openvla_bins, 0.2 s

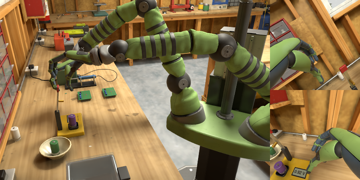R -347 -8 1177, 7 99 -11, -97 4 -23, 48, tips 15 10 146, 23 73 144, 6 73 144. L -278 -45 911, -61 71 35, 79 54 28, 49, tips 15 -9 146, 23 -72 143, 6 -73 144. Camera 680, -1 -89 -45

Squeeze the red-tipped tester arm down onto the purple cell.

done
